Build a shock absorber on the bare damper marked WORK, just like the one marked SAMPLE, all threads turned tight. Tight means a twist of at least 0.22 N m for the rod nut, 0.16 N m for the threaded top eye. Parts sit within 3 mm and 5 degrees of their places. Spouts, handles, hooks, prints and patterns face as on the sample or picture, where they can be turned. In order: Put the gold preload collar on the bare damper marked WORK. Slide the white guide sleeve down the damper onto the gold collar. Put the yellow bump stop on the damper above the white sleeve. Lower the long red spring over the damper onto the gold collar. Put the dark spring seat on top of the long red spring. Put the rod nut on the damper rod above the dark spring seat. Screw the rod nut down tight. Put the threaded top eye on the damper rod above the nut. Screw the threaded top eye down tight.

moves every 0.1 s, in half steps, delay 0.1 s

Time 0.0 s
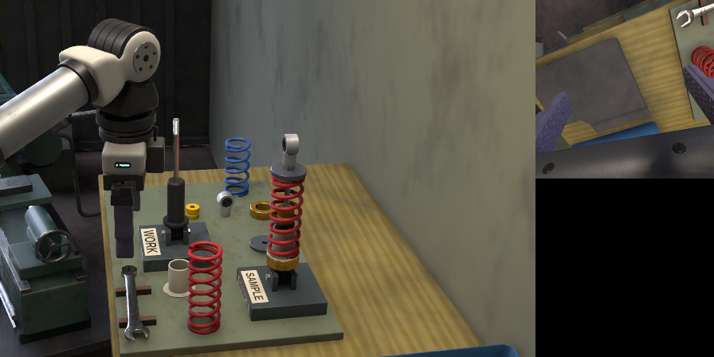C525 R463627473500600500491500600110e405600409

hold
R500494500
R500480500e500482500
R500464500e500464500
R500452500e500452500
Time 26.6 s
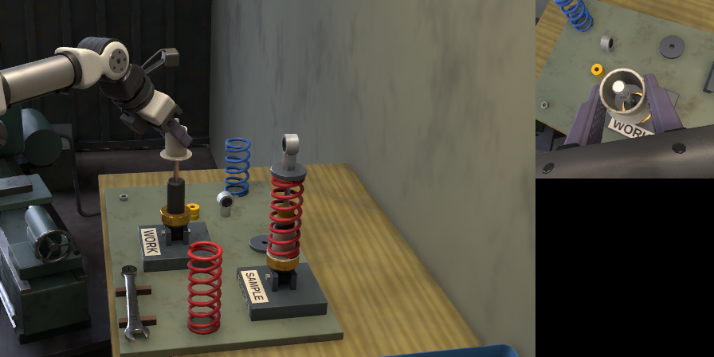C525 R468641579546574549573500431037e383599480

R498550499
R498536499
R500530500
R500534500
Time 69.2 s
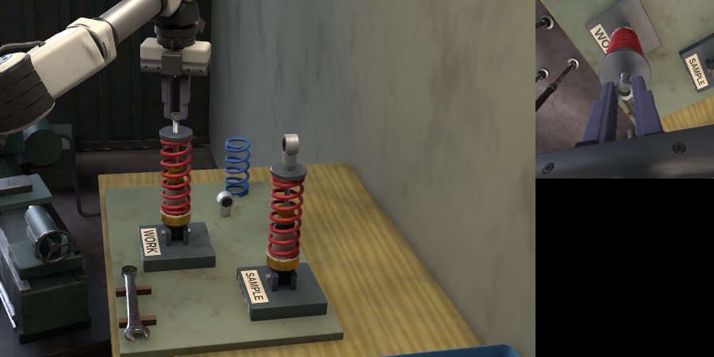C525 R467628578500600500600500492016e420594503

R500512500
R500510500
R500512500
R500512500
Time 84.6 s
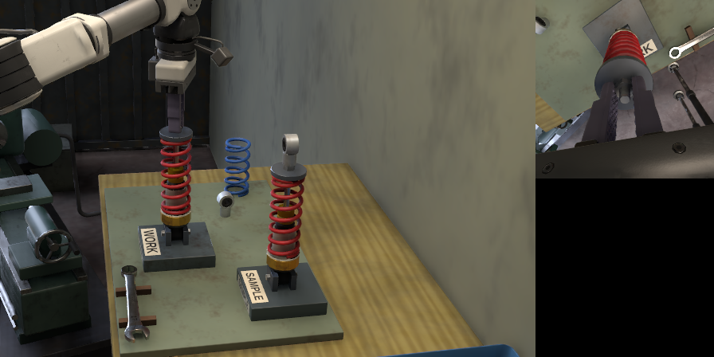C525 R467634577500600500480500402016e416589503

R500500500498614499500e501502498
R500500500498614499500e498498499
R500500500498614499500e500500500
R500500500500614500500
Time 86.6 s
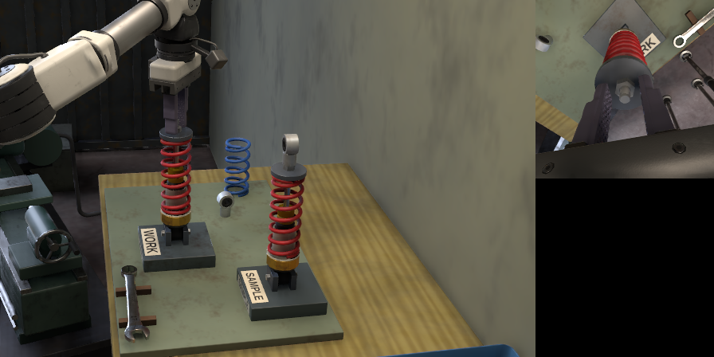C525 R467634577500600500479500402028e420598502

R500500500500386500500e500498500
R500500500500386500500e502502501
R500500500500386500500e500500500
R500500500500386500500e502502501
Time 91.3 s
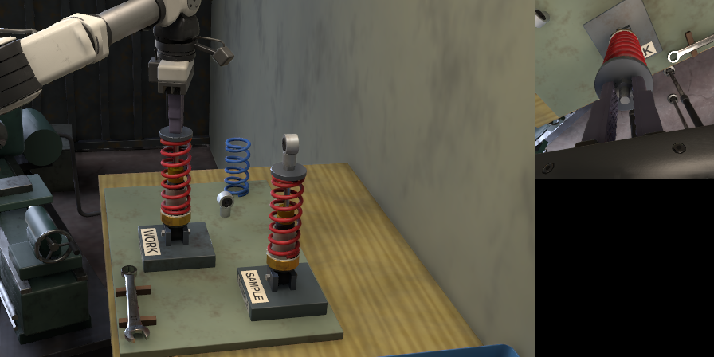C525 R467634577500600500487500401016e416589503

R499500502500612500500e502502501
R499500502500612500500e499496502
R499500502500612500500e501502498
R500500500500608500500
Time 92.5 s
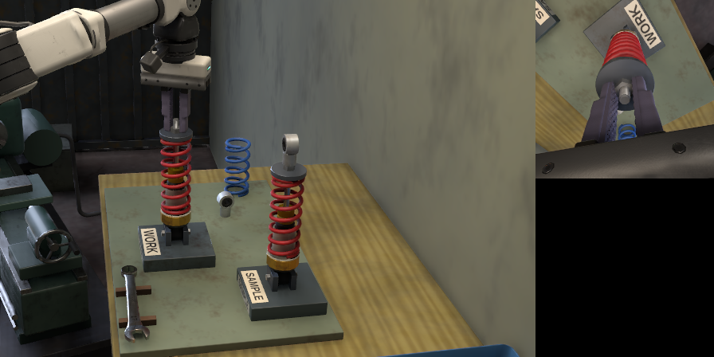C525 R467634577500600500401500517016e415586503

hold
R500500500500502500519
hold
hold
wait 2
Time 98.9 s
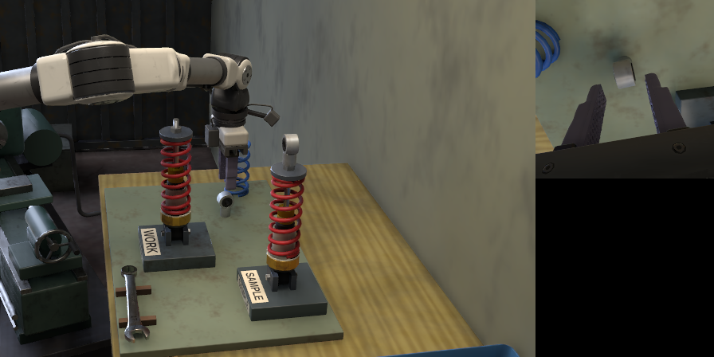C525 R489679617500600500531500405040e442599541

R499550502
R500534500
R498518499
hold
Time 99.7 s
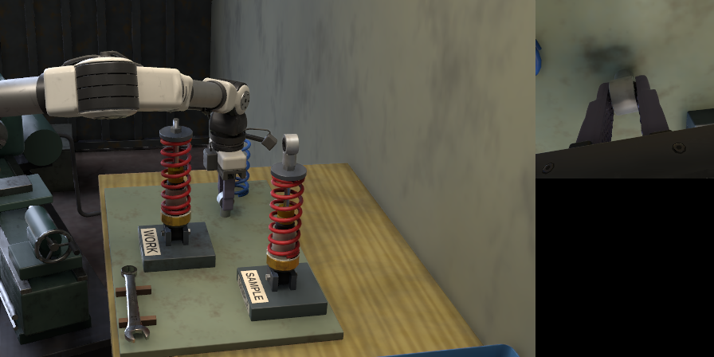C525 R488690617500600500532500405020e444605542

hold
R500498500
R500482500500494500490
R500458500500486500500
R500428497500476500500
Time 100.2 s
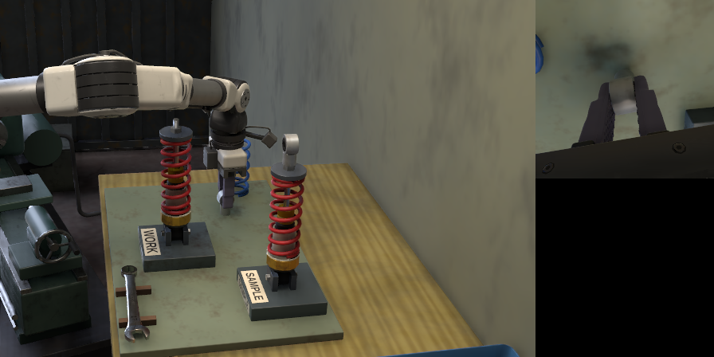C525 R488688617500600500534500406020e444604542

R498406496500468500500
R496396492500462500500
R494394488500462500500e484470478
R492396484500462500500e487484472
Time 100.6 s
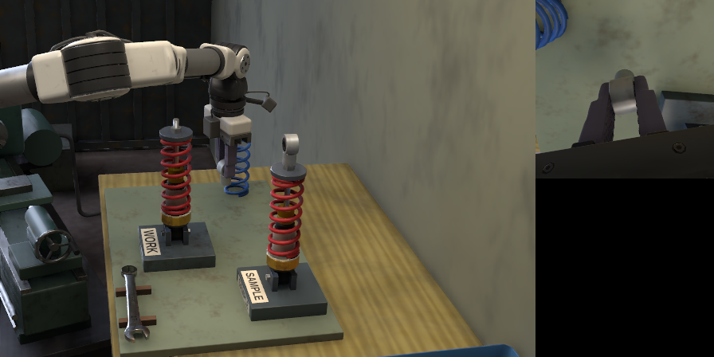C525 R487669616501600500555500417020e441596539

R492398478500460500500e489496471
R490400474500460500500e488498470
R486402469500462500500
R481406462499462502500
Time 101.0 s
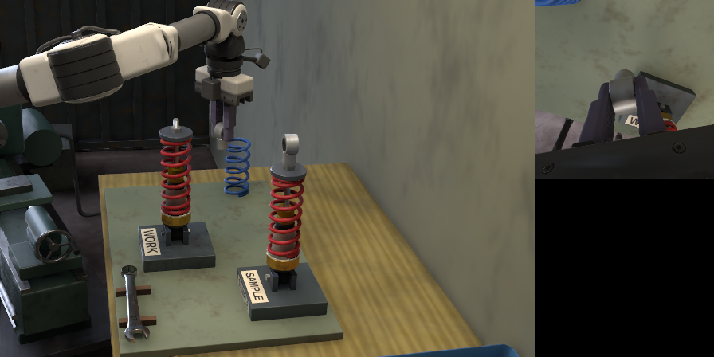C525 R485648611501600501576500435020e438594533

R478410457499462502500
R474416449499462502500
R473420441499462502500
R470426438499460502500
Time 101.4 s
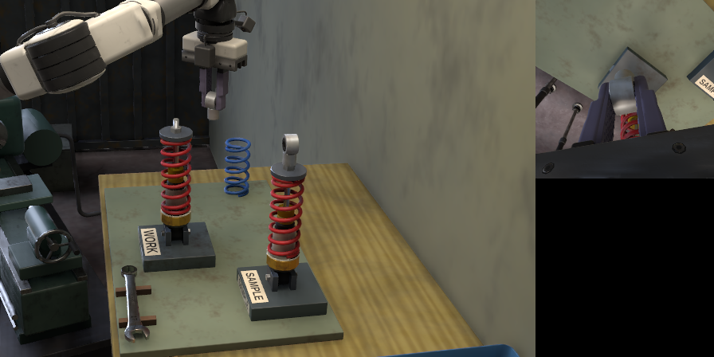C525 R481630601501600500591500458020e433588527

R470430438499460502500
R466440436499462502500
R466454433497462500500
R466478430497462500500
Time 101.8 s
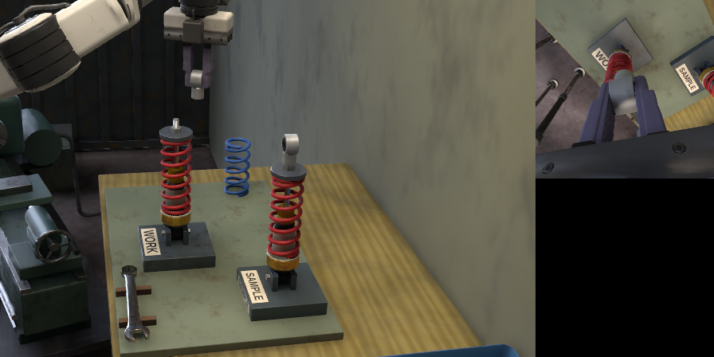C525 R474617588500600500599500485020e426584518

R465500435499462502500e462510445
R474518449500464503500e469514453
R483524469502466501500e483522466
R493522487502474501500
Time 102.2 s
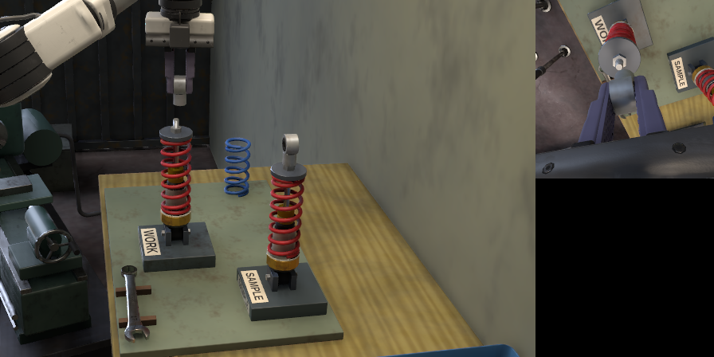C525 R468617576500600499599500512020e418586507

R497514495502484501500
R498506499500492500500
hold
hold
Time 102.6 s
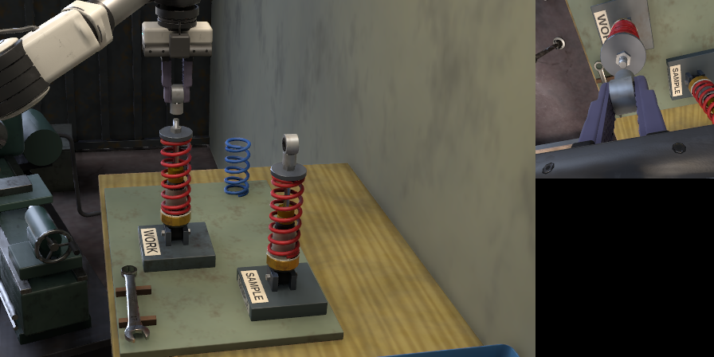C525 R467620575500600500597500523020e418590504

hold
R502502501
R499504504
R498506509
R498508509
R498508509
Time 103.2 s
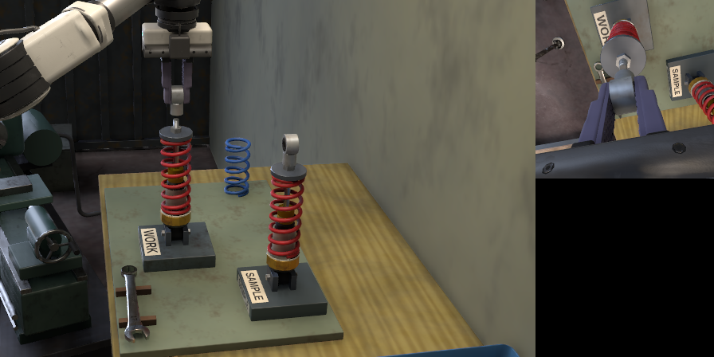C525 R467621576500600500597500522020e418590504

R498508506
R499510504
R500510503
R500510503
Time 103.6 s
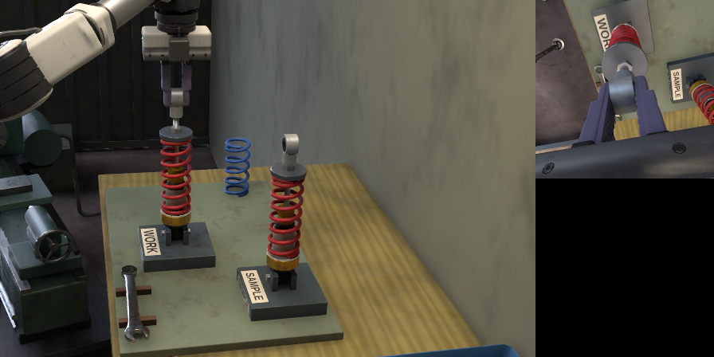C525 R467623577500600500597500522020e419591505

R500510500
R498512499
R500512500
R500510500
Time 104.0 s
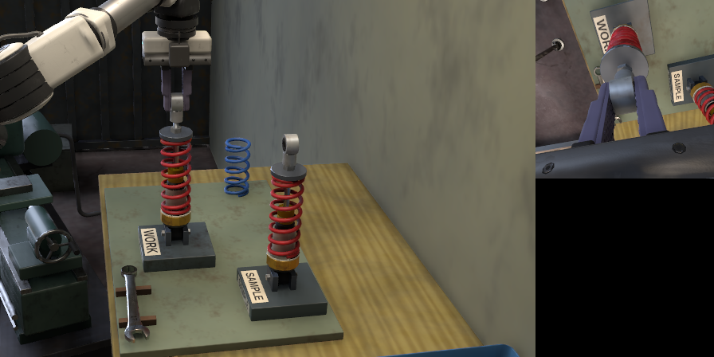C525 R467625578500600500597500522020e419592504

R500508500
hold
hold
R500502500500542500500
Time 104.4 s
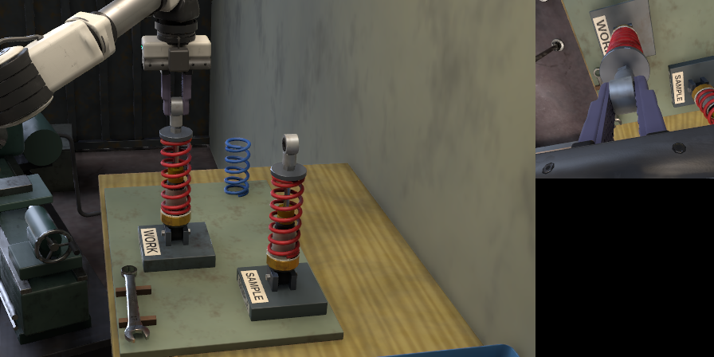C525 R467626578500600500597500522020e419592504

R500502500500584500500
R500502500500606500500
R502502501500608500500e486474502
R502502501500608500500e493486502
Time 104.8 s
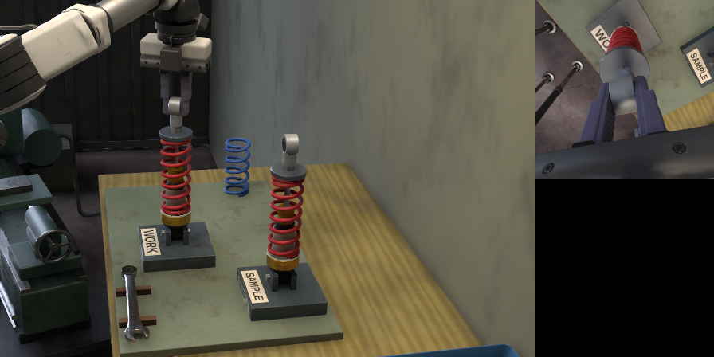C525 R467626578500600500597500476020e416587504

R502502501500608500500e500498500
R502502501500608500500e498498499
R502502501498608499500e500500500
R502502501498608499500e497498500
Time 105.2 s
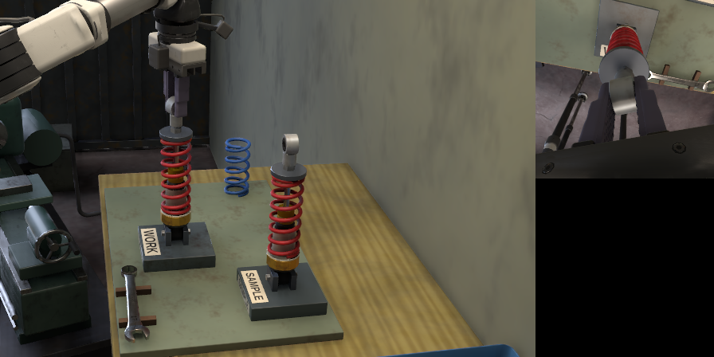C525 R467626578500600500553500415020e416585504

R502500501498608499500e504508498
R503500500498608499500e500498500
R503500500498608499500e503502500
R503500500498608499500e496492502
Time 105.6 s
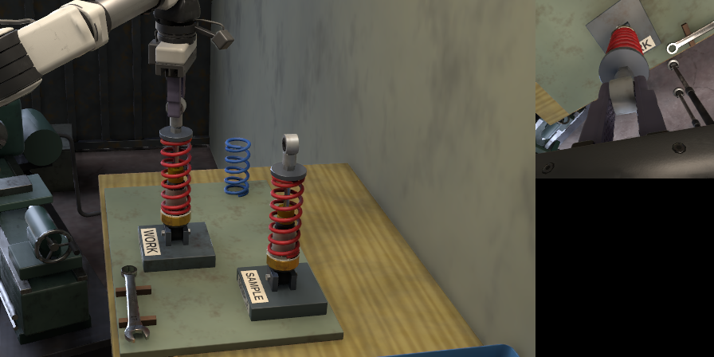C525 R467626578499600501480500402020e416586504

R503500500498608499500e502500501
R501500498498608499500e500498503
R501500498498608499500e504506501
R501500498497608500500
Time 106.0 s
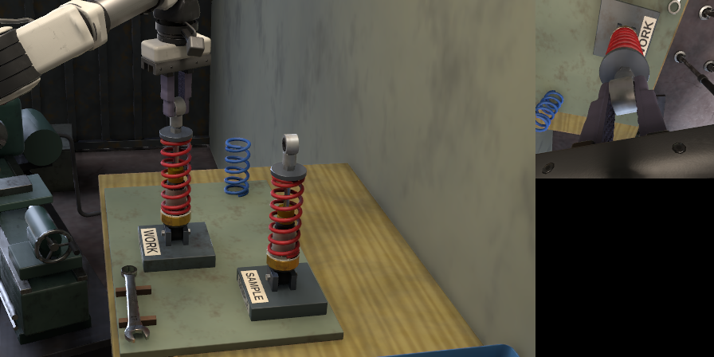C525 R467627578500600501418500443020e415586504

R501500498497600500527
R501500498497566500500
hold
hold
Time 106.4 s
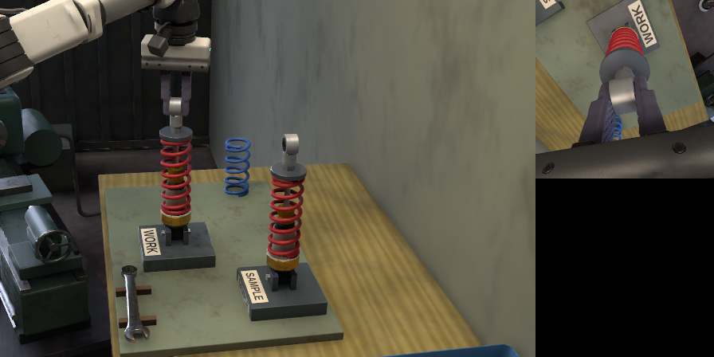C525 R467627577500600501400500504022e413582505

hold
hold
R499500502500492500500
R500500500500456500500e514524495
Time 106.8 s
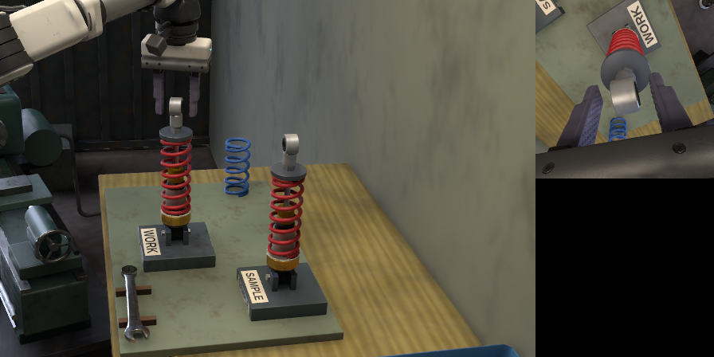C525 R467626577500600500400500506047e413581505

R500500500500418500500
R500500500500394500500
R500500500500390500500
R500500500500390500500
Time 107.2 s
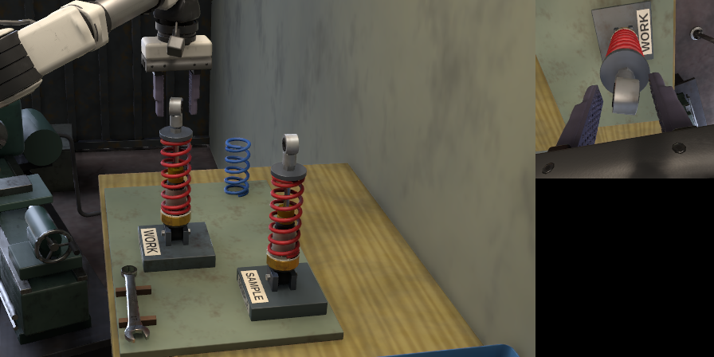C525 R467626577500600500409500459047e416587504

R502500501500390500500
R502500501500388500500e512520501
R500500500500388500500e504508501
R498500499500390500500e497494500
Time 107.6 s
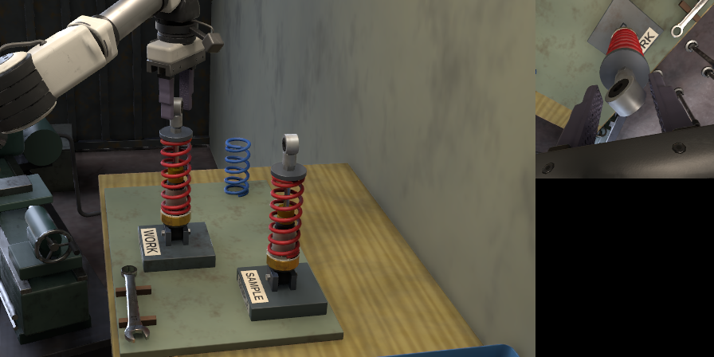C525 R467626578500600500455500411047e420594504

R500500500499390502500e500498500
R500500500499390502500e499494502
R499500502502388501500e500502500
R500500500502388501500e495498496
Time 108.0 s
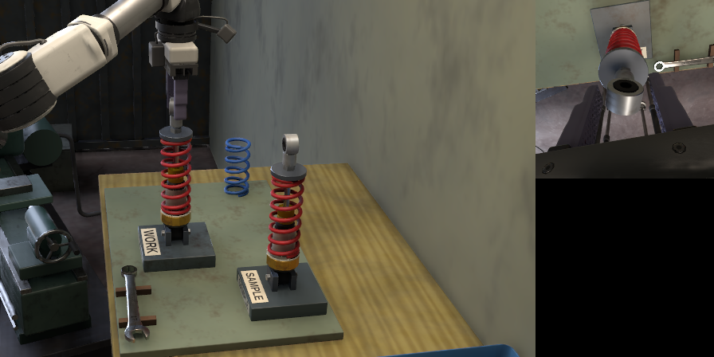C525 R467626577500600500541500409047e420594504

R500500500500388500500
R500500500500390500500e500500500
R500502500500390500500e501506498
R501500498500390500500e496492499
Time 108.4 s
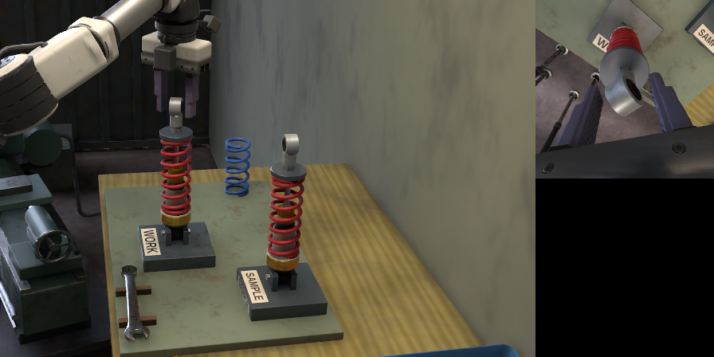C525 R467627578500600500593500464047e420595504

R500500500500388500500e502502501
R500498500500388500500e497494500
R499500502502388501500e502502501
R500500500499390502500e497492500
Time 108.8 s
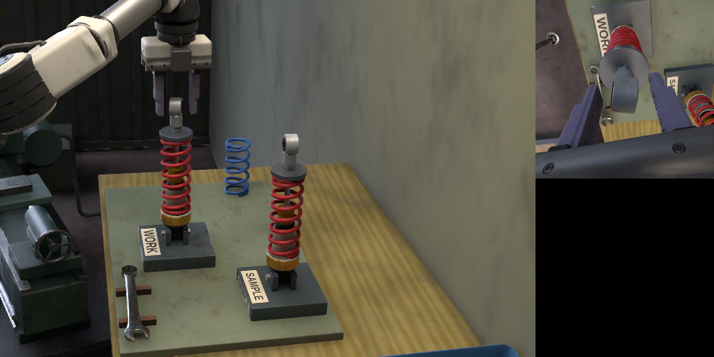C525 R467626577500600500591500541047e420594504

R500502500499390502500e503506500
R500500500500390500500e497494500
R500500500502396501500e500502500
R500498500500432500500
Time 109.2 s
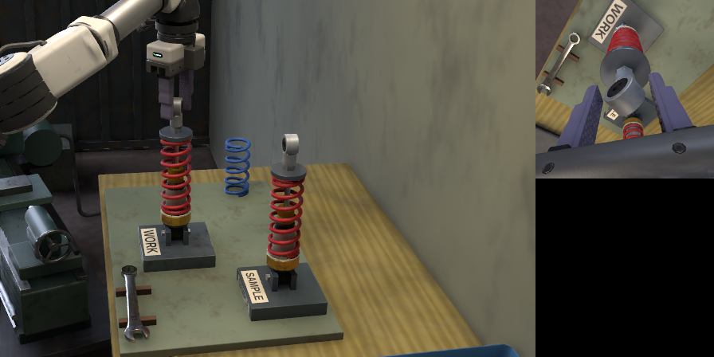C525 R467627578500600500536500593047e420594504

R500500500500472500500
hold
R500500500500500500476
R500500500
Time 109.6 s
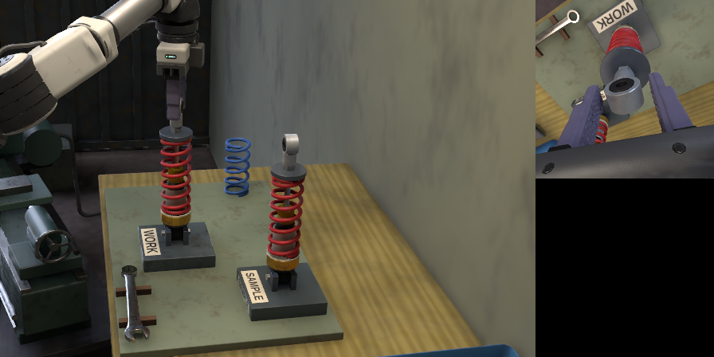C525 R467626577500600500506500600047e420595504

hold
hold
hold
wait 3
R500500500500544500500
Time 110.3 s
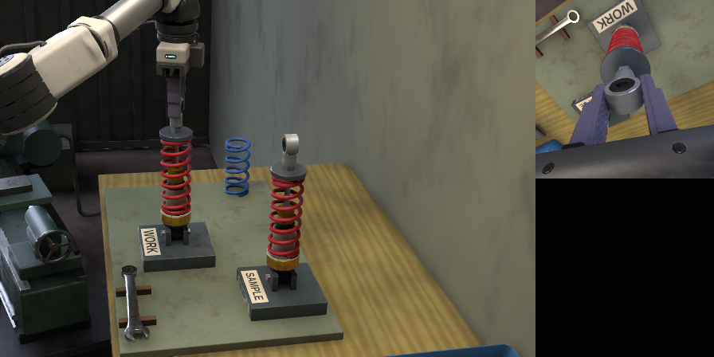C525 R467626577500600500506500600031e420595504

R500500500500588500500
R500500500500610500500
R500500500500610500500
R500500500500610500500e485468503
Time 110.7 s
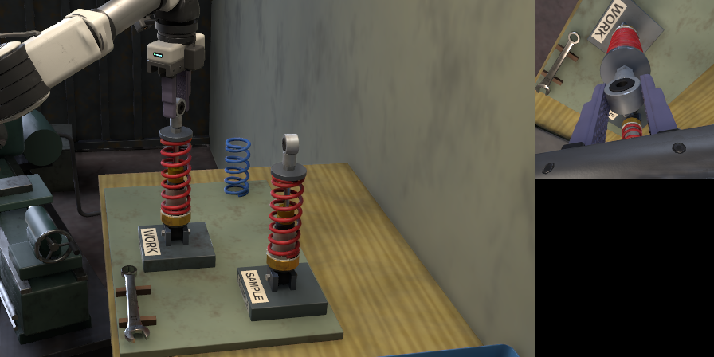C525 R467626577500600500552500585031e418590504

R500500500500612500500e490480503
R500500500500612500500e502502501
R500500500498610499500e499498502
R502500501498610499500e502500501
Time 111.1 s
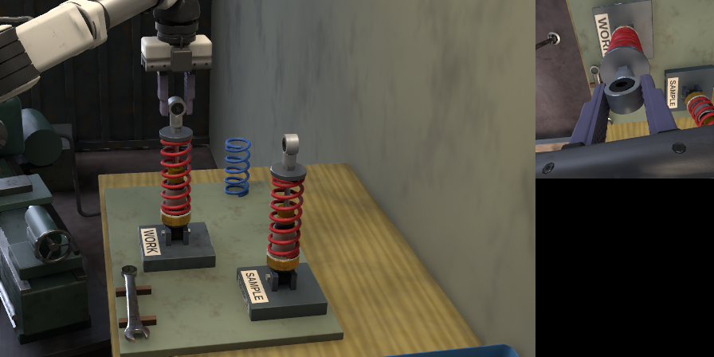C525 R467626577500600500597500523031e415586504

R502500501498612499500e502498501
R502500501498612499500e503504500
R502500501498610499500e499496502
R502500501498610499500e499498502
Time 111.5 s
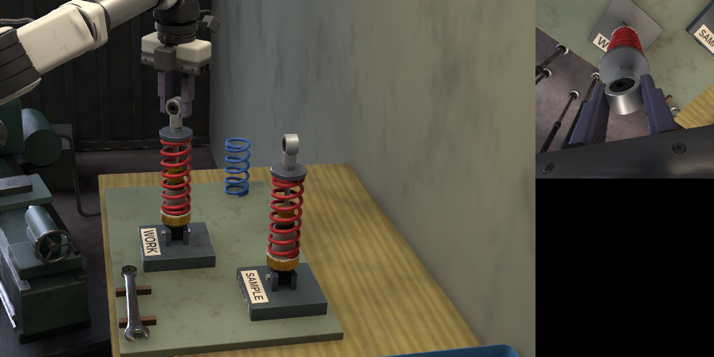C525 R467626577500600500585500448031e416586504

R502500501498612499500e502502501
R502500501498612499500e502500501
R503500500498612499500e502498501
R503500500498612499500e498492503
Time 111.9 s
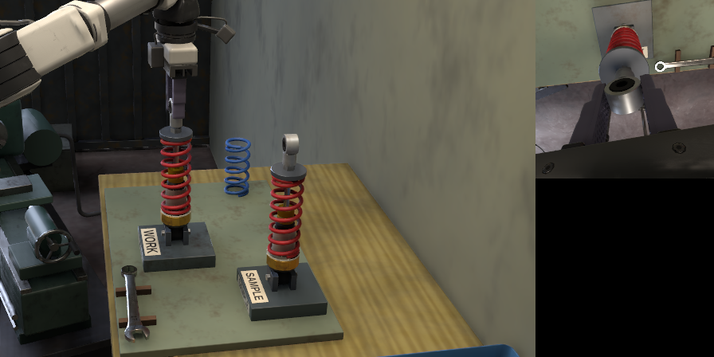C525 R467627577500600501524501403031e416586504

R503500500497610500500e500496503
R503500500497610500500e499492504
R503500500497612500500e504504501
R501500498497612500500e499494502
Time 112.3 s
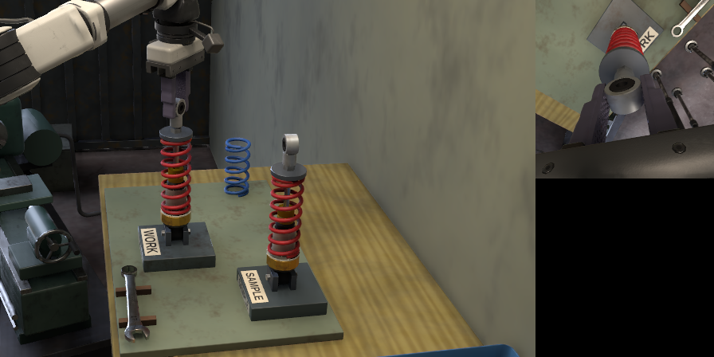C525 R467627578500600501448501414031e415586504

R501500498497612500500e502500501
R501500498497612500500e496488505
R501500498499604502516
R501500498499568502500
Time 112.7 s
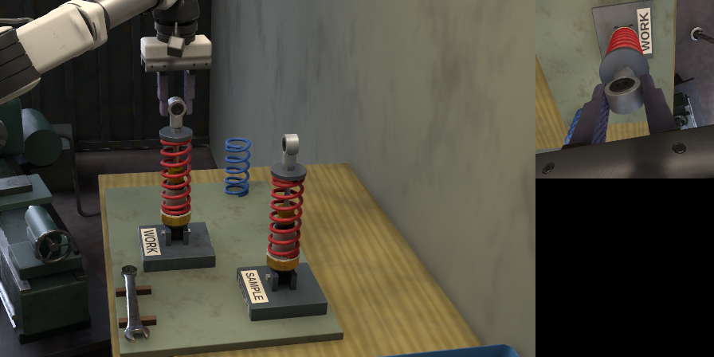C525 R467627578500600500403500477031e415585504

hold
hold
R500500500500500500500
hold
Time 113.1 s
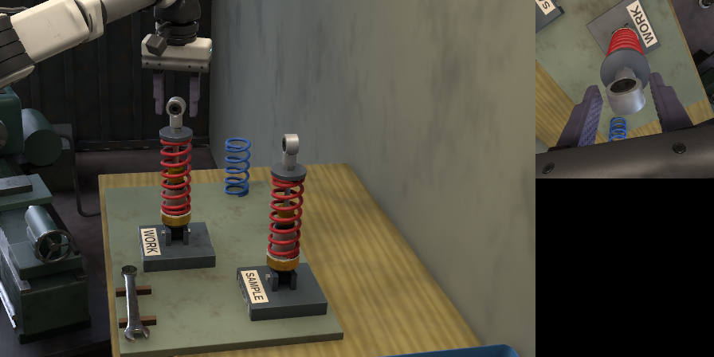C525 R467627577500600500400500507047e413582505

R500500500500492500500
R500500500500456500500
R500500500500416500500
R500500500500394500500e525546494
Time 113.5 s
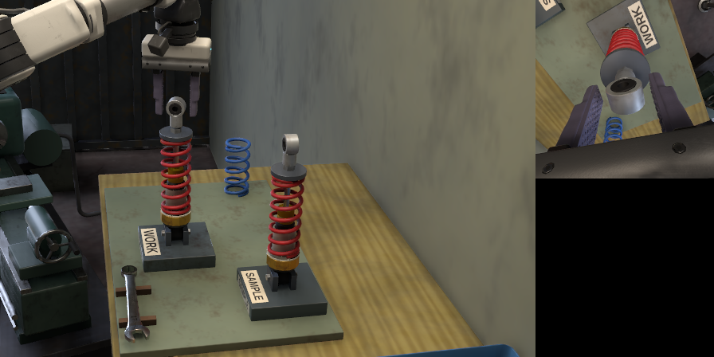C525 R467626577500600500400500495047e414583505

R500502500500390500500
R500502500500390500500
R500500500500388500500
R500500500500388500500e509514502
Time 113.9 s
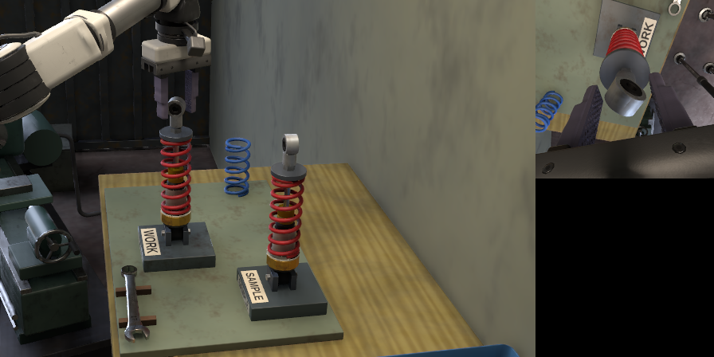C525 R467627577500600500431500428047e419592504

R500500500500390500500e503502502
R500500500500390500500e497494500
R500500500500388500500e502502501
R500500500500388500500e497494500
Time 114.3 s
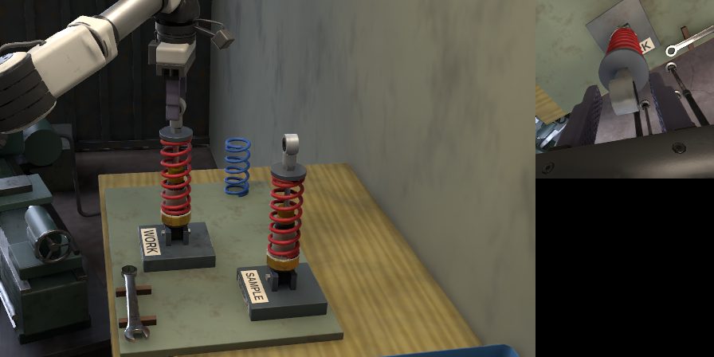C525 R467627578500600500503500400047e420594504

R500500500500390500500e500500500
R500500500500390500500e499494502
R500500500500388500500
R500500500499388502500e500500500
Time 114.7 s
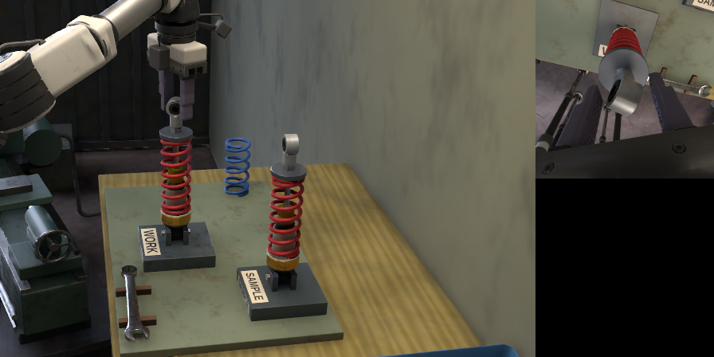C525 R467627578500600500573500431047e420594504

R500500500500390503500e503506500
R500500500500390500500e496492499
R500500500502390501500e501504498
R500500500500388500500e496494499
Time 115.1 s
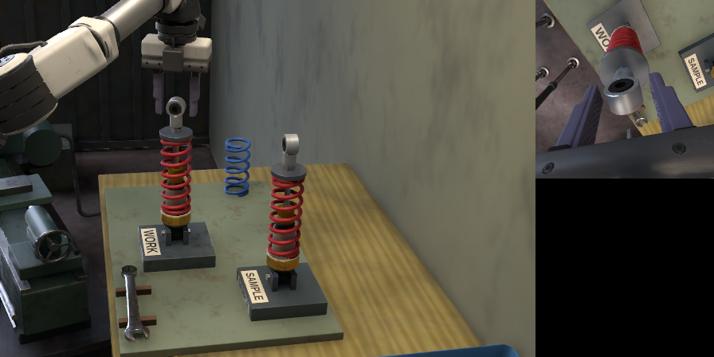C525 R467627578500600500600500503047e420594504

R500500500500388500500e502504501
R500500500500390500500e497494500
R500500500500390500500e501504498
R500500500500390500500e497492500
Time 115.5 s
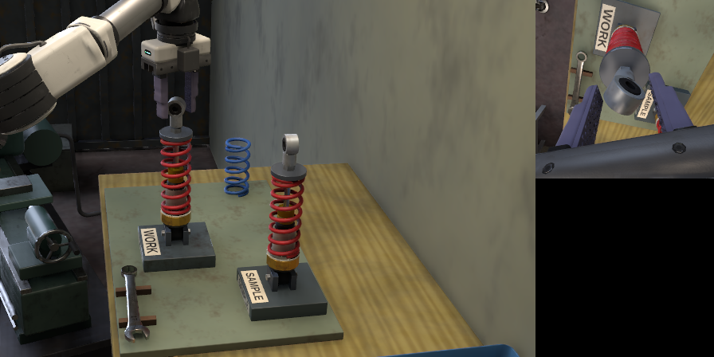C525 R467627578500600500569500573047e420594504

R500500500499396502500e502502501
R500500500499432502500
R500500500500472500500
R500500500
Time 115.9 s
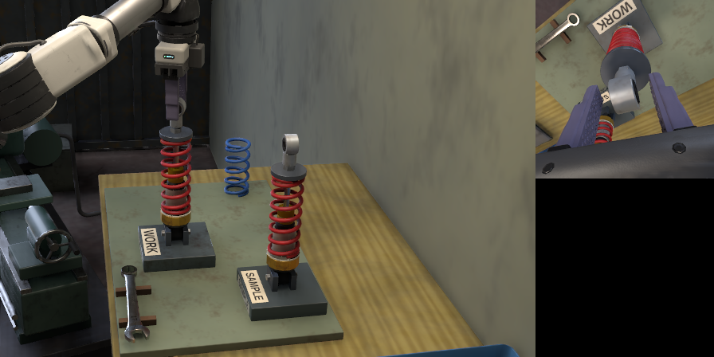C525 R467627577500600500509500600047e420595504

R500500500500500500466
hold
hold
hold
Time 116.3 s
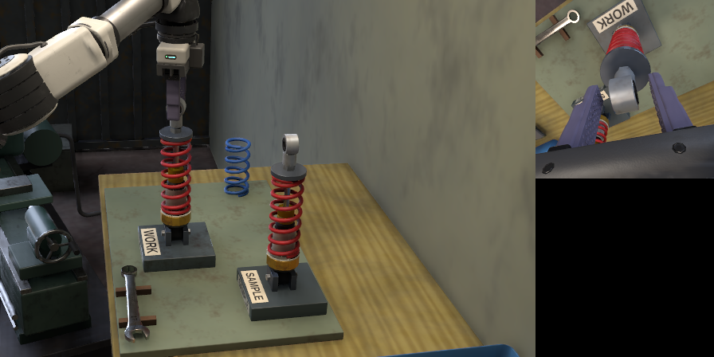C525 R467627578500600500506500600040e420595504

hold
hold
hold
hold
R500500500500544500490
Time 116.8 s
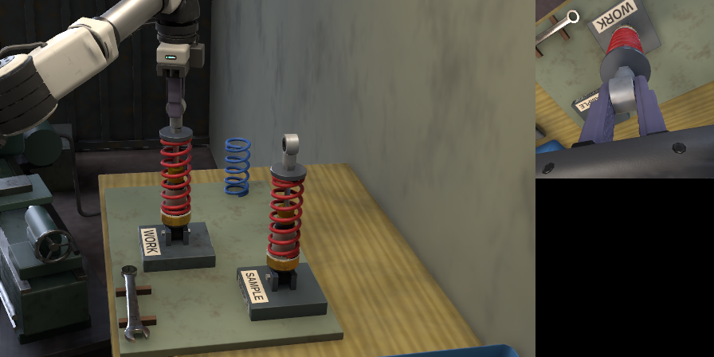C525 R467627577500600500506500600020e420595504

R500500500500588500500
R500500500500610500500e476452502
R500500500500610500500
R500500500500610500500e485470503
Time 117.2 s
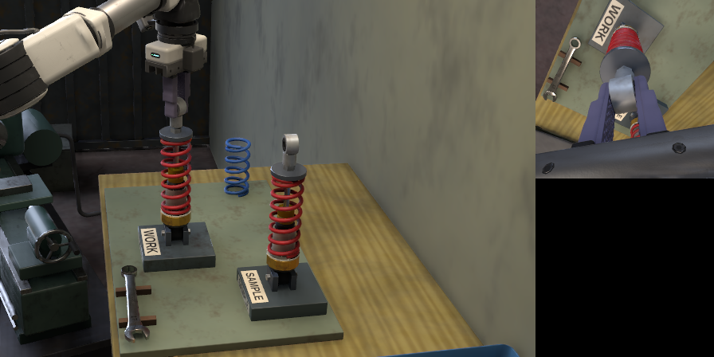C525 R467627577500600500560500580020e418590504

R500500500500610500500e493488502
R500500500498612499500e503506500
R500500500498612499500
R502500501500612500500e502500501
